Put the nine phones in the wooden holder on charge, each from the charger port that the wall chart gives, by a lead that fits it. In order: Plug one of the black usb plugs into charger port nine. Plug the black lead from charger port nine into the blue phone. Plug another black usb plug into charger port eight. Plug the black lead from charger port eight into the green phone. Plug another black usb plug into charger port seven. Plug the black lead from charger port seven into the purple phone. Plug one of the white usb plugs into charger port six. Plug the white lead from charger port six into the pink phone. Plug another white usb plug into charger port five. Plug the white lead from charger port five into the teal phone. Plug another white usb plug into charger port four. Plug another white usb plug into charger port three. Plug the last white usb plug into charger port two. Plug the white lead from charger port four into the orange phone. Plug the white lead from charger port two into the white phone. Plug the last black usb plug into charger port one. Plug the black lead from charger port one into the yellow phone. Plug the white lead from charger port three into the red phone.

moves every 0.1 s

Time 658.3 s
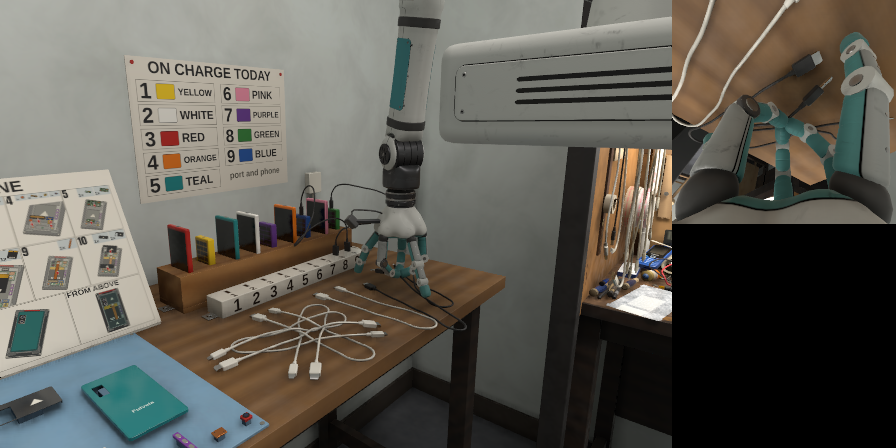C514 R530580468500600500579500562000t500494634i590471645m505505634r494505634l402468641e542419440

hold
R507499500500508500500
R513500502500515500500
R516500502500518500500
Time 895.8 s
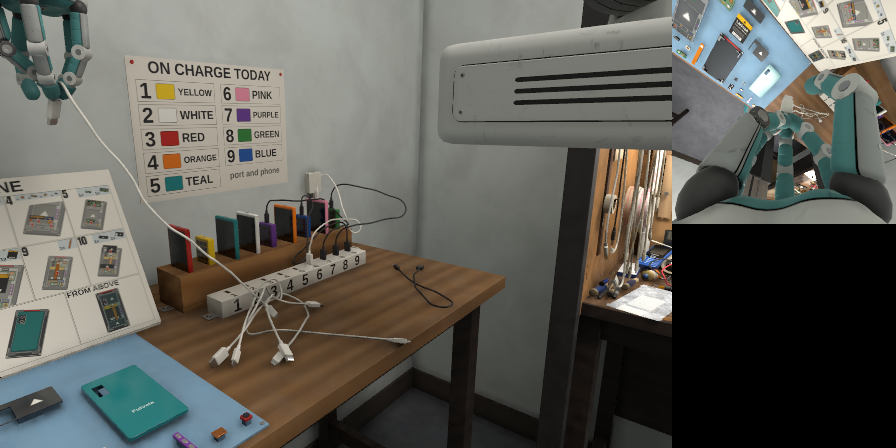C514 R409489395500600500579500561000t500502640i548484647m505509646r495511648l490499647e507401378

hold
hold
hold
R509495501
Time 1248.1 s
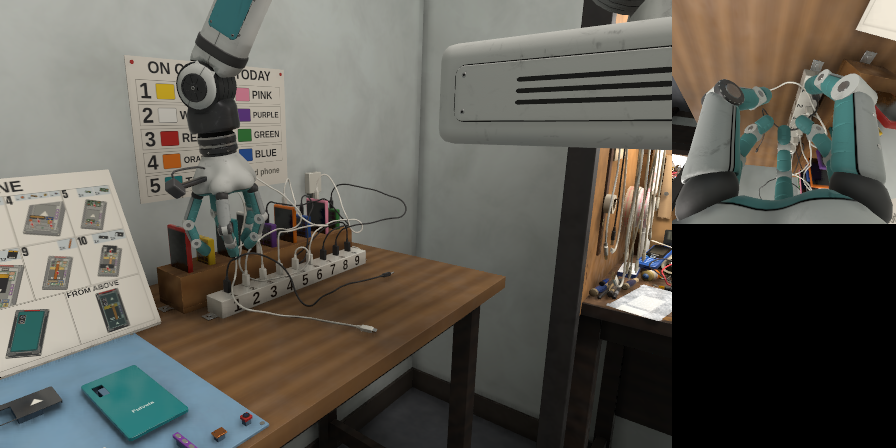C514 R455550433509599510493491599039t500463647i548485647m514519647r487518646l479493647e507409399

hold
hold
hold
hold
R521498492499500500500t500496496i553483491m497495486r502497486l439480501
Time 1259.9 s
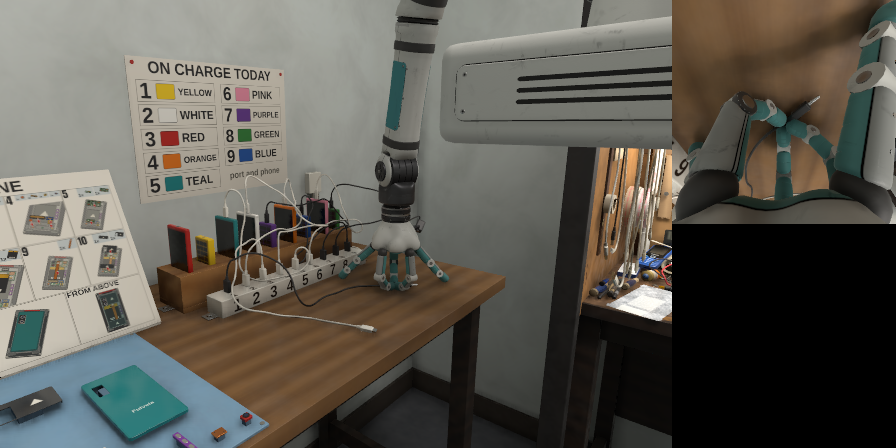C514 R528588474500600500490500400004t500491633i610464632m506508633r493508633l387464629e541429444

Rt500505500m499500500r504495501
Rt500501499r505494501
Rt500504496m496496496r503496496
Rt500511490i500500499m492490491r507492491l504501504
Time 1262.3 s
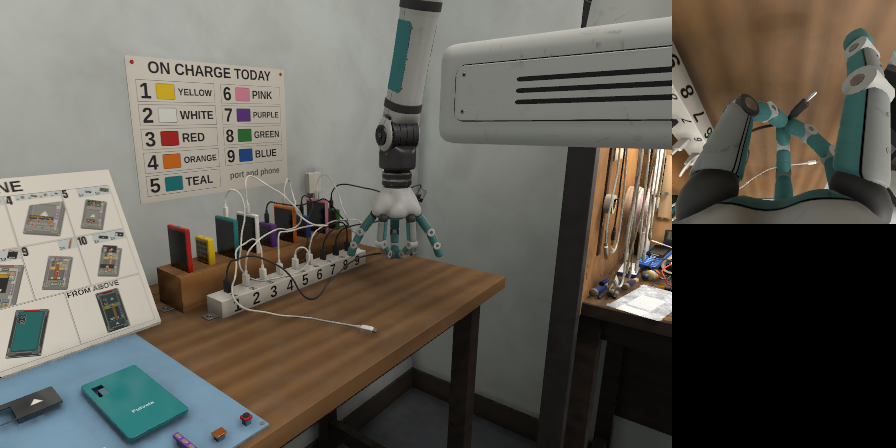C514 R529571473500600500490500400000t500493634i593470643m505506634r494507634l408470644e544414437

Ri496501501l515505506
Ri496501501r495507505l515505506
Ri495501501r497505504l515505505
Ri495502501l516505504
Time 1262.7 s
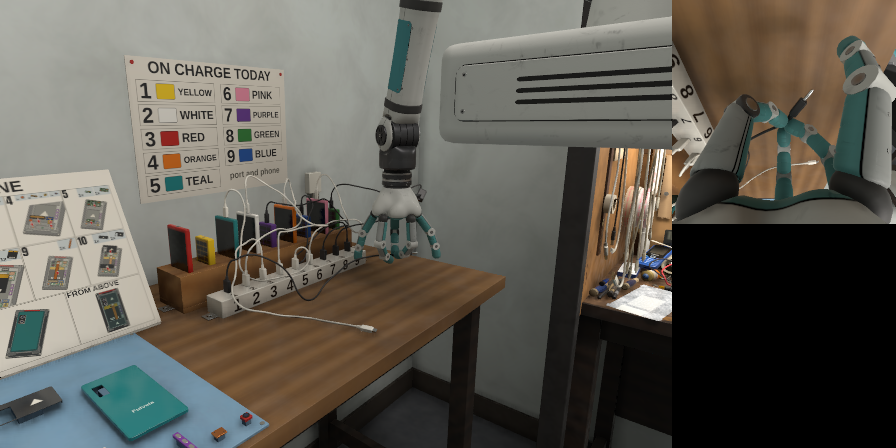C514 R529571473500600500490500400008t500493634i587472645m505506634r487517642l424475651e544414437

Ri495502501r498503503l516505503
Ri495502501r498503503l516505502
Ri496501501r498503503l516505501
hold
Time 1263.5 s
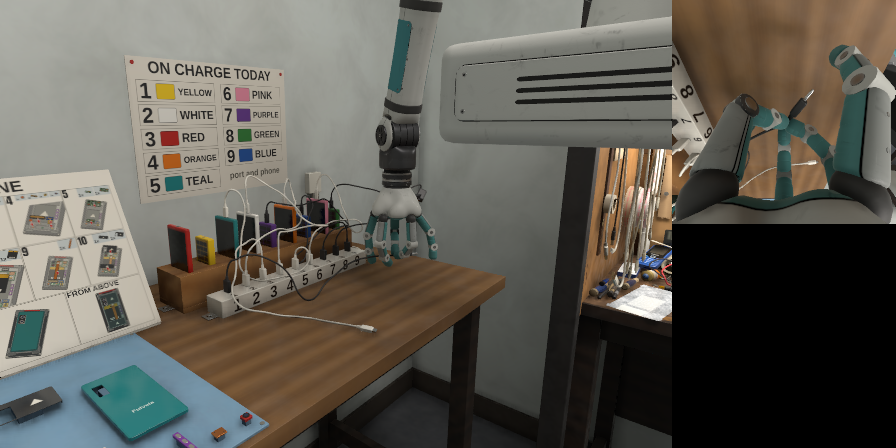C514 R529571473500600500490500400008t500495633i580474647m505507634r487519647l456486654e544414437

Rr504494500l512504499
Rr504494500l511504499
Rl511504498
Rr504494500l511503498
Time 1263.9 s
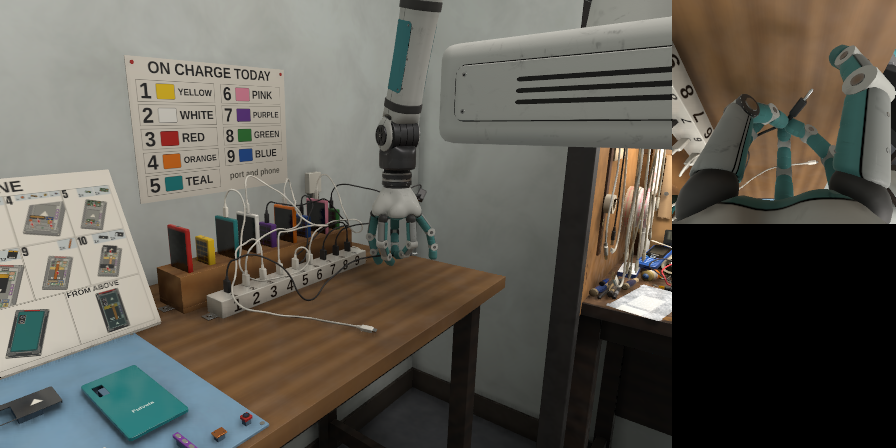C514 R529571473500600500490500400004t500494634i580474647m505507634r491513647l468490653e544414437

Rl511503498
Rl510503498
Rl510503498
Rl510503497
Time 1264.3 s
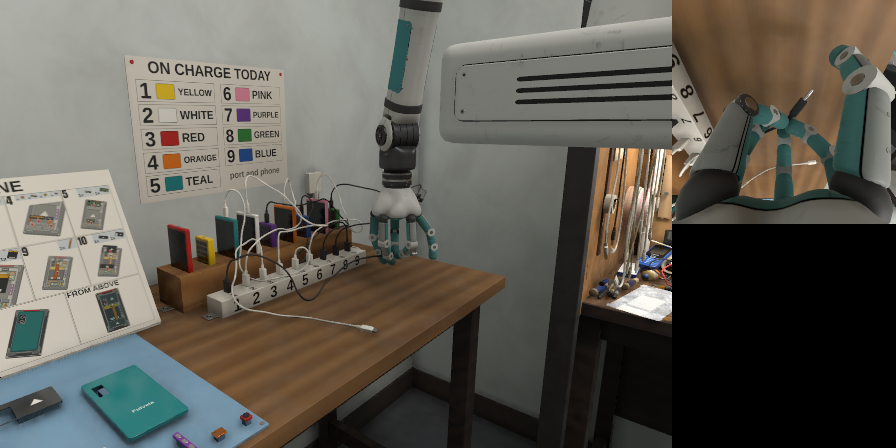C514 R529571473500600500490500400001t500495633i580474647m505507634r494509647l480493651e544414437

Rl510504496
Rl510503496
hold
hold
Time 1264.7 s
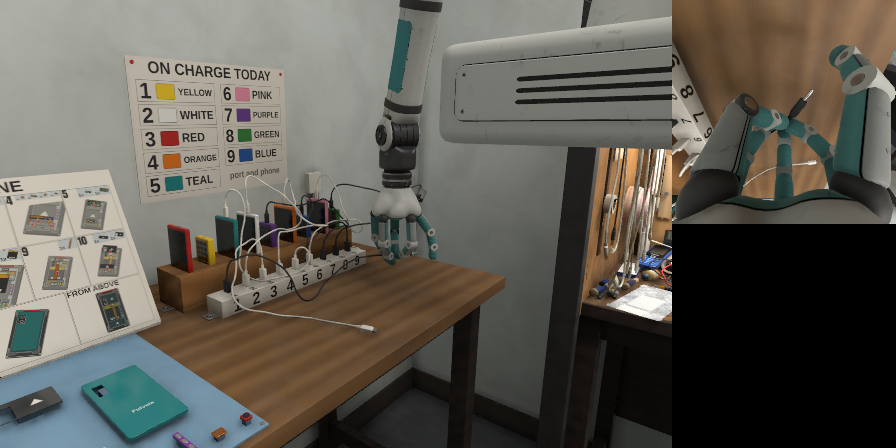C514 R529571473500600500490500400000t500495633i580474647m505507634r494509647l490496648e544414437

Rt500506498i496502500m506508505r499500499l501501499
Rt500509501i485505503m507509506
Ri485505503m508510507
Rt500502505i490503503m503503504
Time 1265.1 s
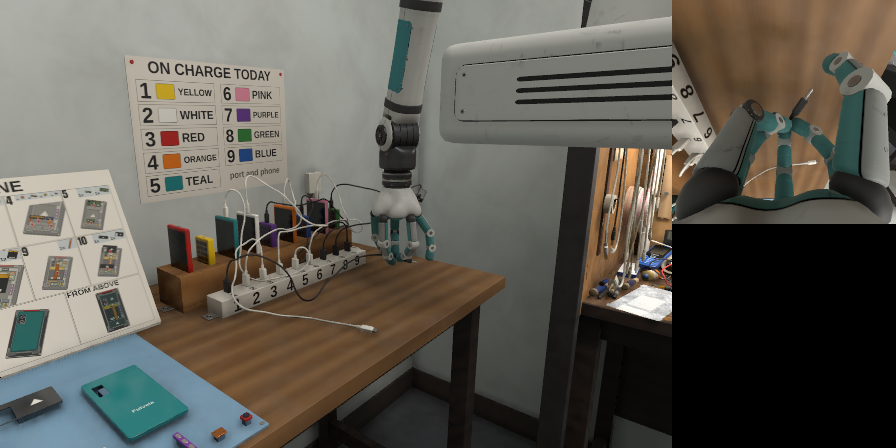C514 R529571473500600500490500400004t500501633i573476648m509513638r493510647l491496647e544414437

Rt500492509i492503503m496495500
Rt500485512i492503503m496495500
Rt500490506i491503502m496495500
Rt500495502i489503502m496495500
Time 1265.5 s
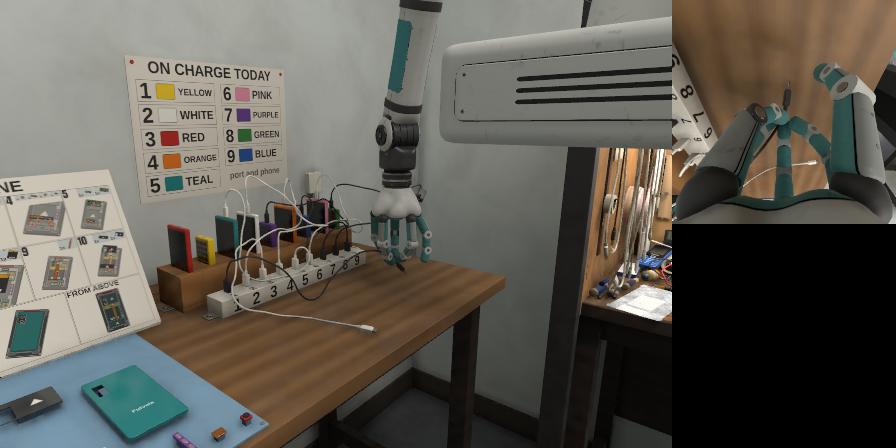C514 R529571473500600500490500400006t500494643i561481652m508511641r492511647l488495648e544414437

Ri489503501m496495500
Ri489503501m496495500
Rt500498501i489504501m498497501
Rt500494505i489504500m499499502
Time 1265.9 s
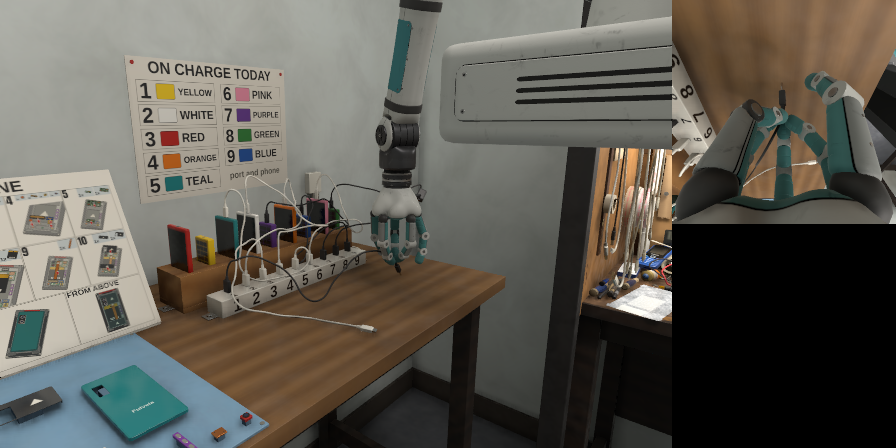C514 R529571473500600500490500400003t500494642i550484653m505507642r492510647l488495648e544414437

Rt500494505i489504500m500500502
Ri489504499m501502503
Ri489503499m502503503
Ri489503499
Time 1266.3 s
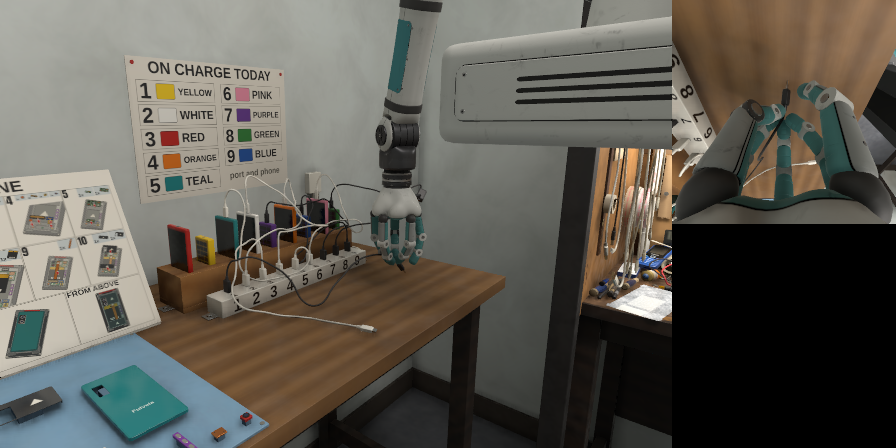C514 R529571473500600500490500400007t500489646i536489653m507508645r492510647l488495648e544414437

Ri490503499
Ri490504498
Ri489504498
Ri489504497
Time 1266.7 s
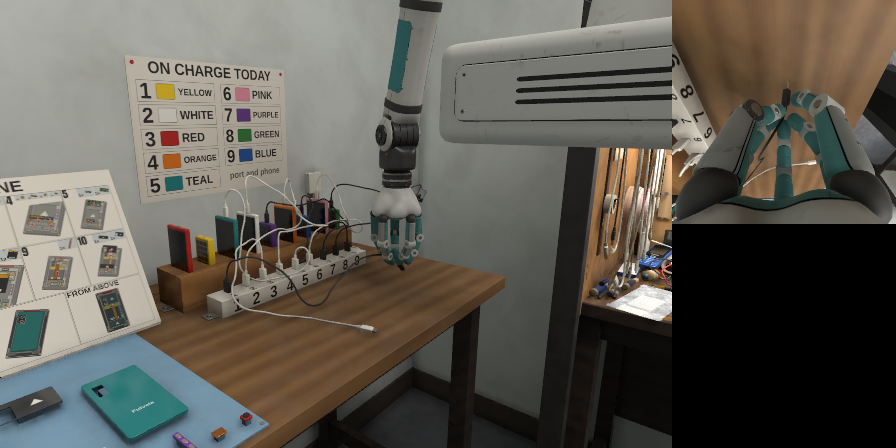C514 R529571473500600500490500400008t500489646i524492651m507509646r492510647l488495648e544414437

Ri489503497
Ri489503496
hold
hold
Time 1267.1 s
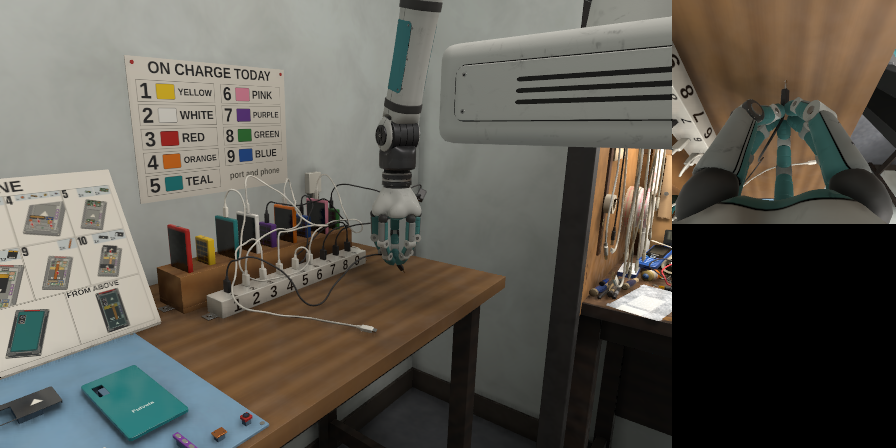C514 R529571473500600500490500400008t500489646i513496648m507509646r492510647l488495648e544414437

hold
Ri497501499
hold
hold
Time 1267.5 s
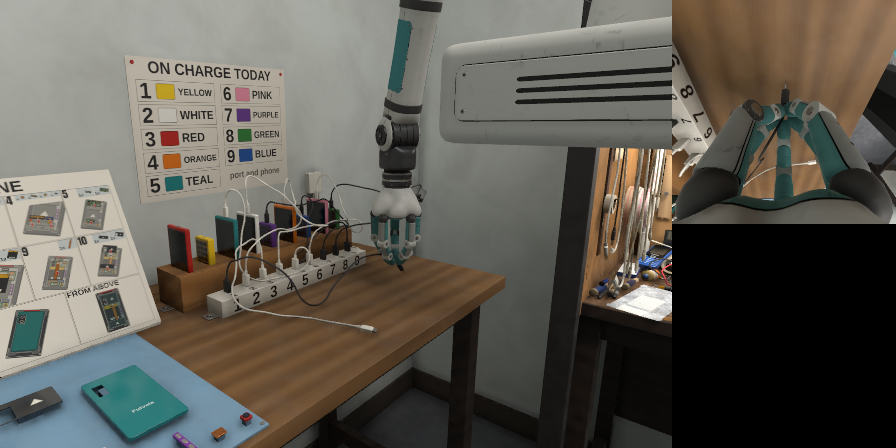C514 R529571473500600500490500400008t500489646i512496648m507510646r492510647l488495648e544414437

hold
hold
hold
Rt500520488i487505492m492489492r508489492l513505492
hold
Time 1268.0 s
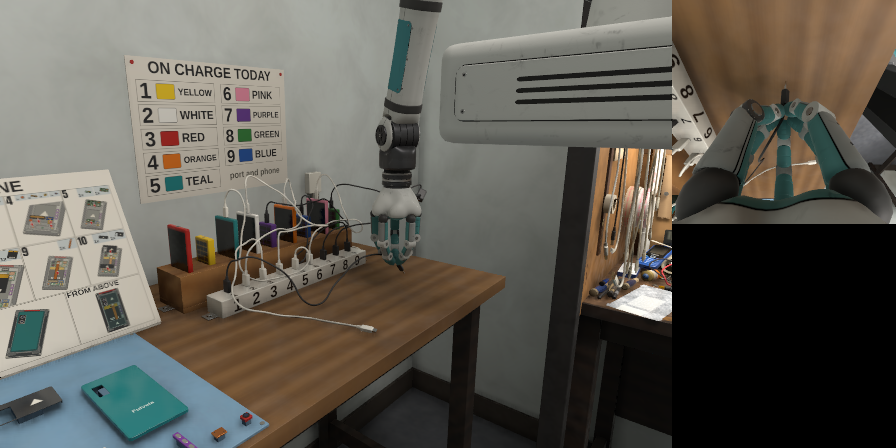C514 R529571473500600500490500400006t500491645i511497647m507509646r493510646l489496648e544414437

Ri487504492m492489492r508489492l513505492
Ri487503492m493489491r508489491l513504492
Rl514503492
Rl513503492
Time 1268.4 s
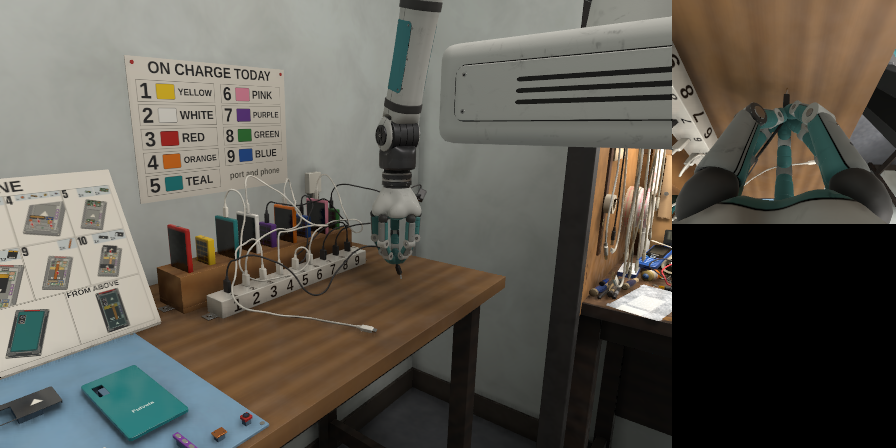C514 R529571473500600500490500400001t500495644i510498647m505508645r494509645l490498646e544414437

hold
hold
hold
hold
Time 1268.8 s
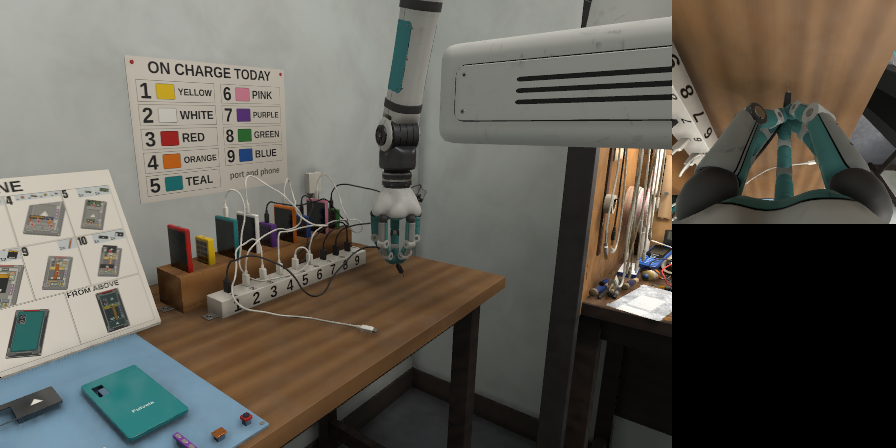C514 R529571473500600500490500400001t500495644i510498647m505508644r494509645l490499646e544414437

hold
Ri506497501l514503492
hold
Ri506497500
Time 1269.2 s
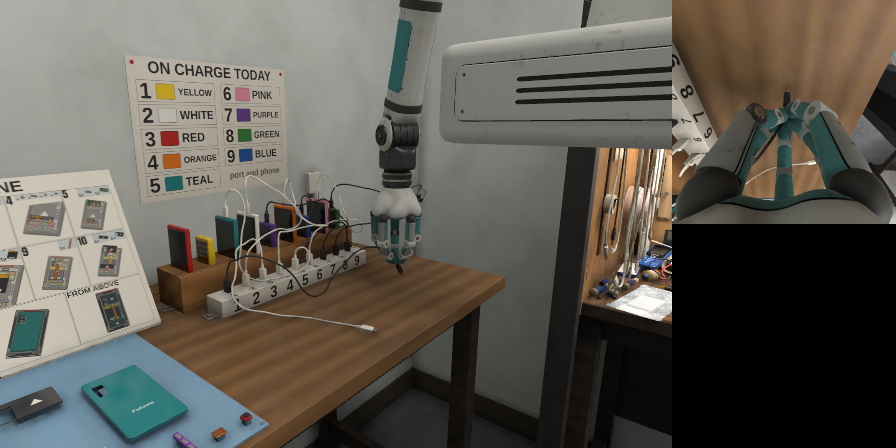C514 R529571473500600500490500400001t500495644i514497647m505508644r494509645l490499646e544414437

Ri506497500
Ri506497500
Ri506497500
Ri506498500
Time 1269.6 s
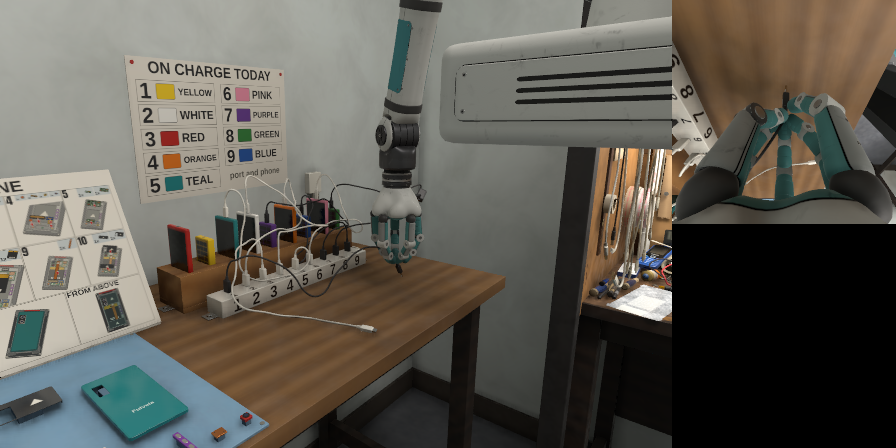C514 R529571473500600500490500400001t500495644i520493647m505508644r494509645l490499647e544414437

Ri506498499
Ri506498499
Ri506498499
Ri508498500m492490491
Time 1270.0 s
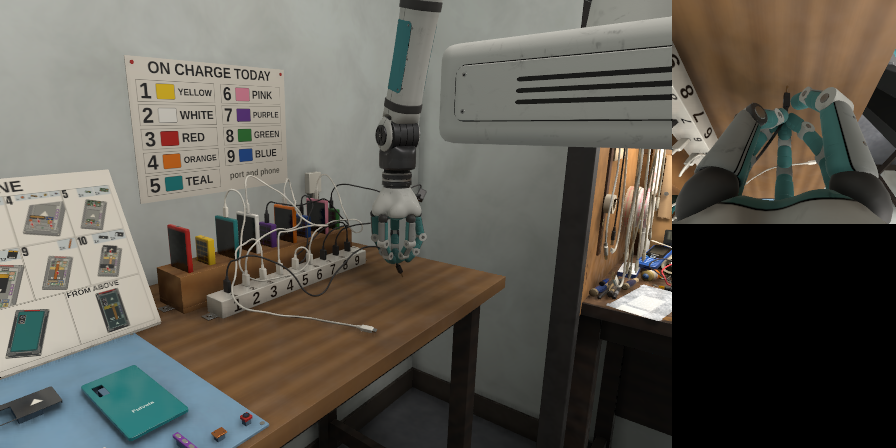C514 R529571473500600500490500400000t500495644i526491646m506506644r494509645l490499647e544414437

Ri509497500
Ri509497501
Ri510497501
Ri510497501
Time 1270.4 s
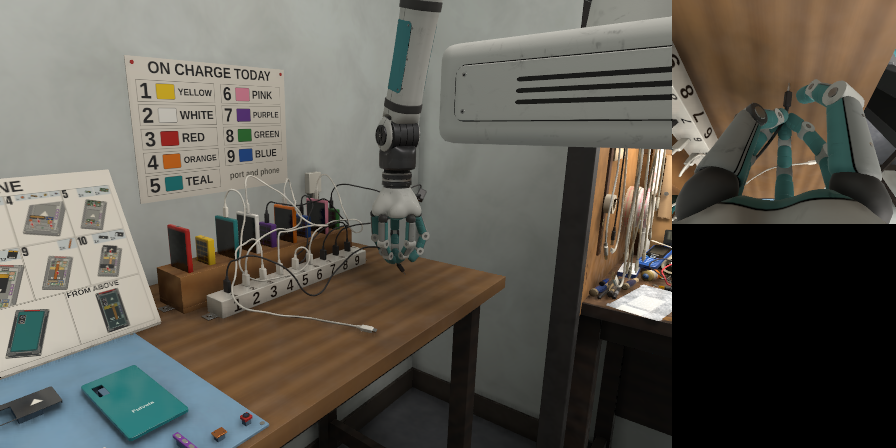C514 R529571473500600500490500400000t500495644i536488647m506506643r494509645l490499647e544414437

Ri510497500
Ri509497500
hold
R500498499
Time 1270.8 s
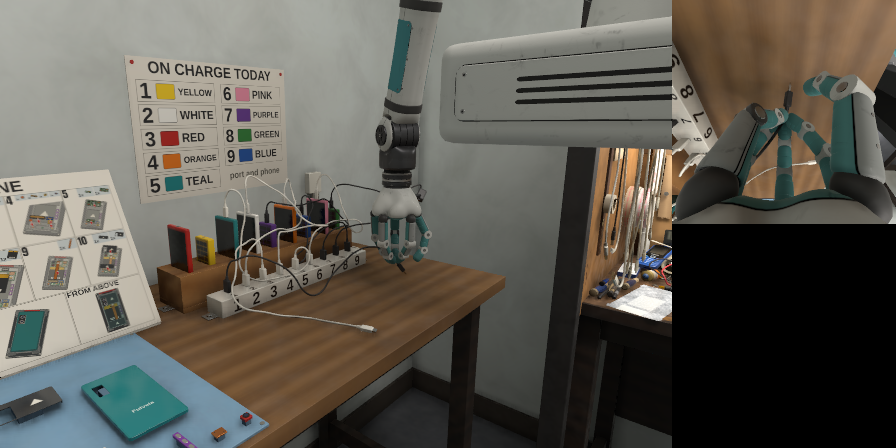C514 R529571473500600500490500400000t500495644i546485647m506506643r494509645l490499647e544414437

R493487493
R483472485500501500500
R477465480501504499500
R478466480502508499500
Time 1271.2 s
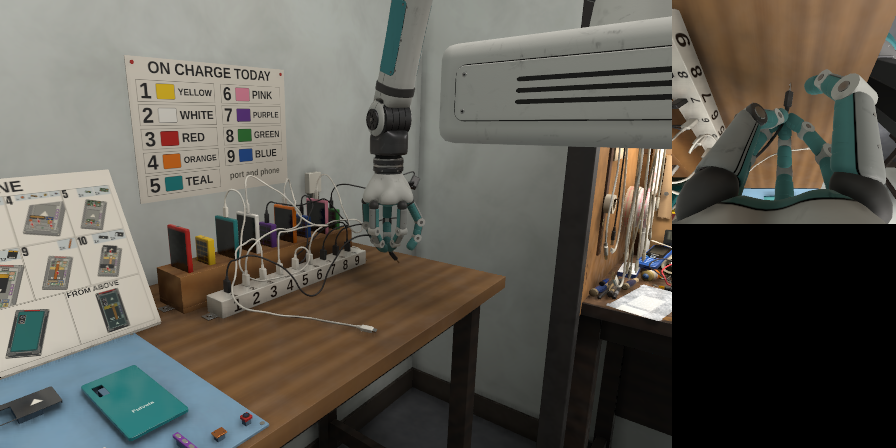C514 R522562469501600501487501401000t500495644i548485647m506506643r494509645l490499647e541406430

R480470482503512499500
R481473483505514499500
R480476483505514499500
R479478483505513500500
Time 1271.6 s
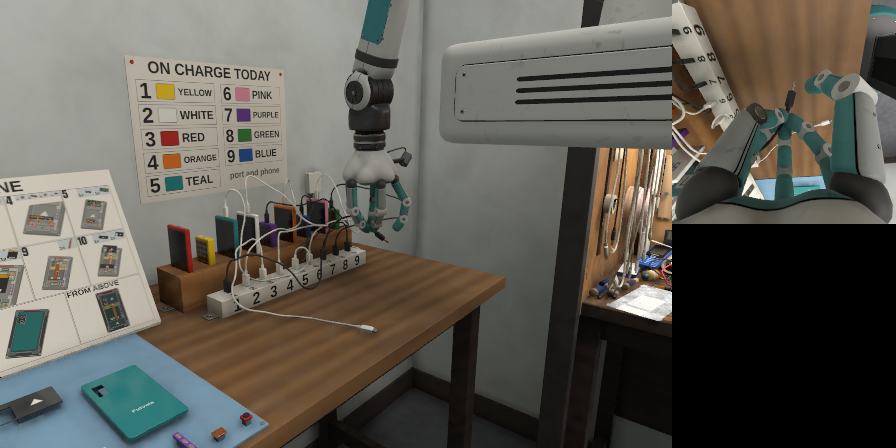C514 R513550461503600507469508405000t500495644i548485647m506506643r494509645l490499647e538396419

R478480483506513501500
R476482482506513502500
R475484481506513503500
R476485481506513503500
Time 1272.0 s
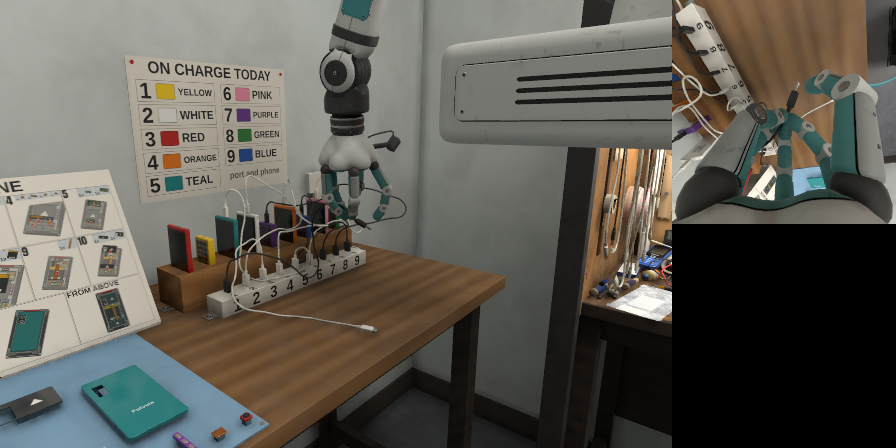C514 R503542454503599516452515414000t500495644i548485647m506506643r494509644l490499647e535391409

R476486481506513504500
R475486481505513506500
R475486481505513507500
R476486481505513507500
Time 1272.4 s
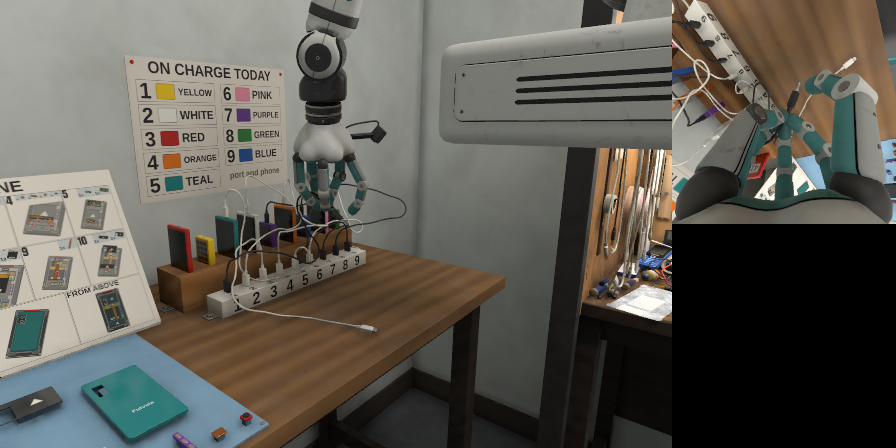C514 R491536446500597524435518426000t500495644i548485647m506506643r494509644l490499647e532387400

R475486482505513508500
R474486483505514509500
R473487486504514511500
R472488490503515512500
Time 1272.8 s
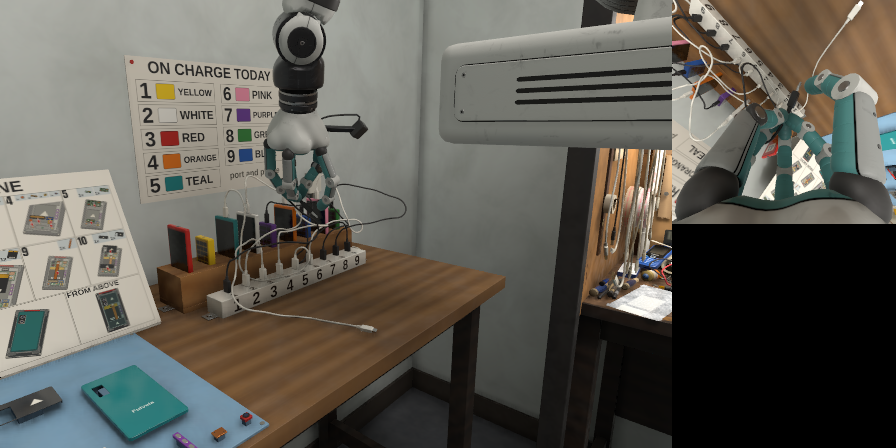C514 R479531439493595532420514442000t500495644i548485647m506506643r495509644l490499646e531385392

R470490496503516512500
R469491501503516513500
R469493505502517514500
R469494509501518515500
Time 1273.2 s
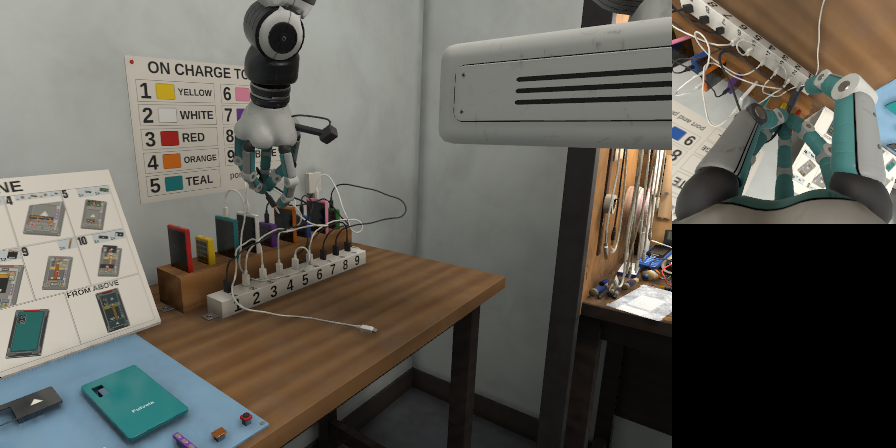C514 R465527440484591539407499464000t500495644i548485647m506506643r495509644l490499646e528386390

R469495511500519515500
R470496512500519515500
R470497514500519516500
R471499516499519516500
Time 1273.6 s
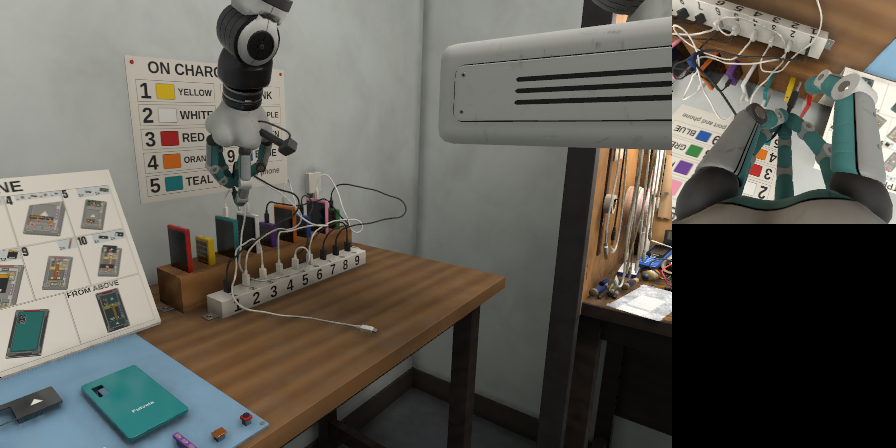C514 R451526445477586545403478491000t500495644i548485647m506506643r495509644l490499646e522390391

R470502522499516514500r507489491
R469505530500512511500
R468511537500507507500m491490491
R469517542501503504500
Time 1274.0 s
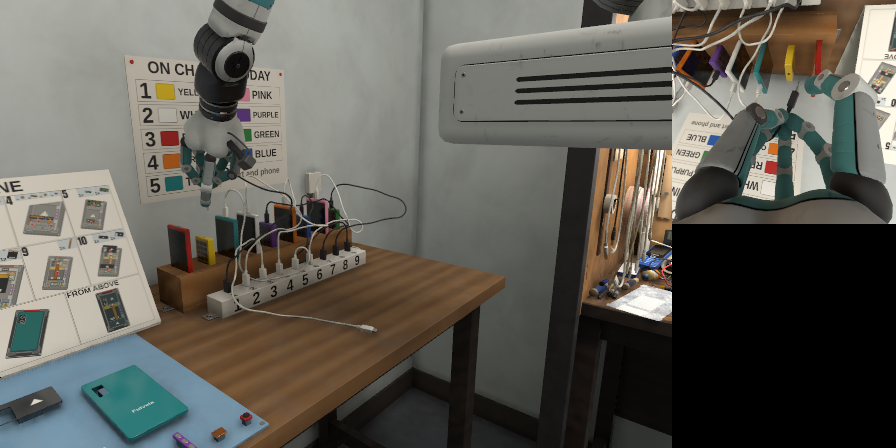C514 R438529458472583549407464509000t500495643i548485647m506506643r495509644l490499646e515399397

R478524532500500501500
R490528517499499499500
R498519505
R502507501500499499500
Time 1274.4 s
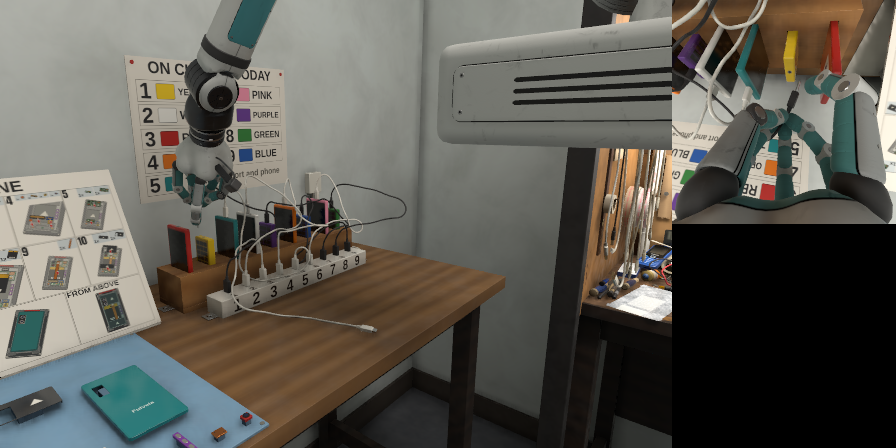C514 R431539467473583548407464509000t500495643i548485647m506506643r495509644l490499646e508411403

hold
hold
hold
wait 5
R502499501
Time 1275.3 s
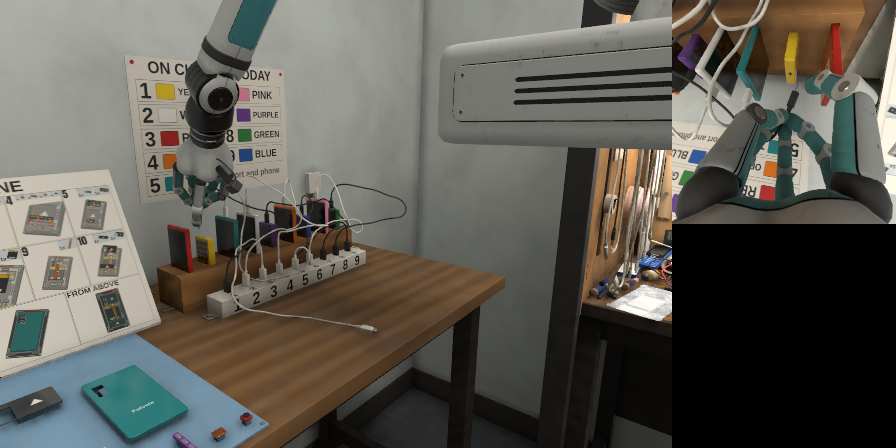C514 R431539467473583548407465509000t500495643i548485647m506506643r495509644l490499646e508411403

hold
R502499500
hold
hold
R502502501505498500500
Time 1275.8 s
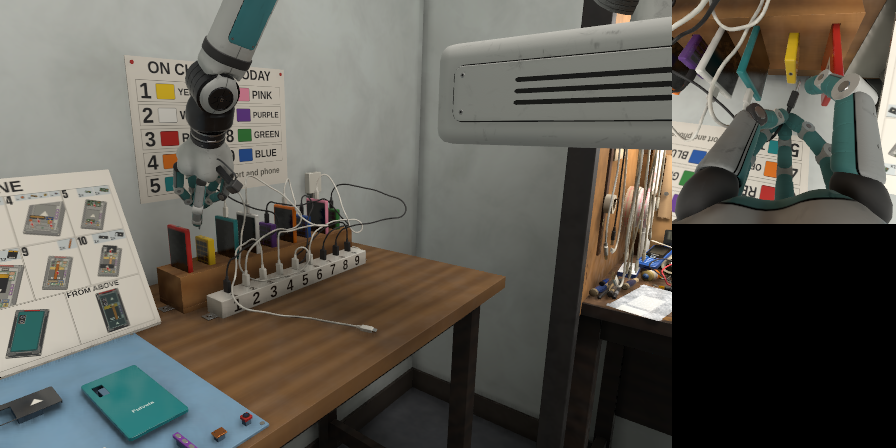C514 R431539467473583549407464508000t500495643i548485647m506506643r495509644l490499646e508411403

R503505503510495500500
R502507503512493500500
R502507502513493500500
R501505501510495500500
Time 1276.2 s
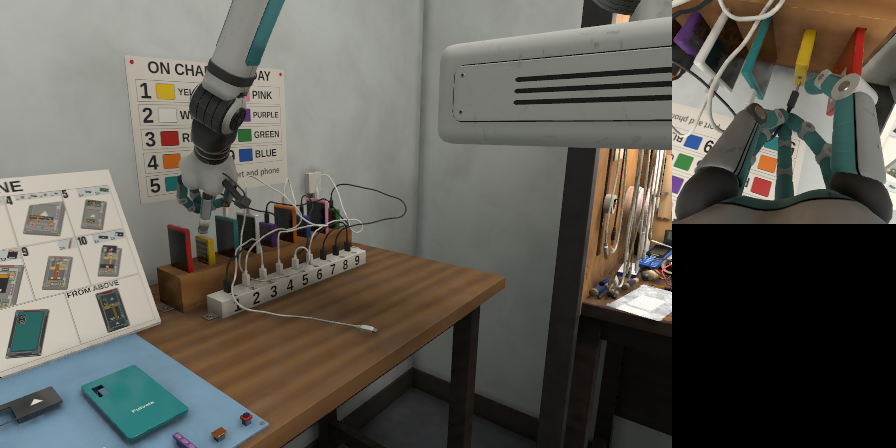C514 R432542468468574559406465493000t500495643i548485647m506506643r495509644l490499646e506414403

hold
hold
hold
hold
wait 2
